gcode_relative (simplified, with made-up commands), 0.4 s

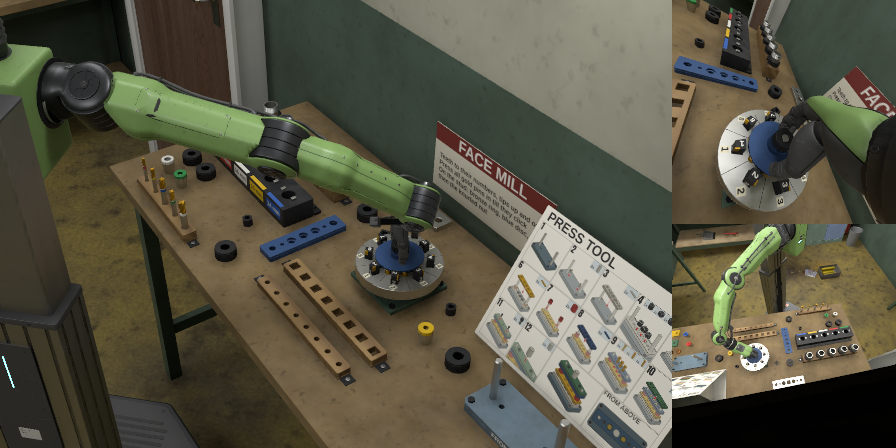R 218 -704 913, 3 1 -100, 97 22 4, 57, tips 15 15 124, 26 85 126, 7 87 126, -10 40 66. Base. Camera -1149 -847 2063, 77 16 -62, 20 -98 -1

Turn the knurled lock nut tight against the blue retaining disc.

G91 G1 X41.7 Y-9.2 Z0.7 A-4.3 B-1.4 C-2.3 S44.9
M100 (index) -1.1 -3.3 -0.4
M100 (middle) -0.7 0.0 0.3
M100 (base) -0.2 0.0 -0.1
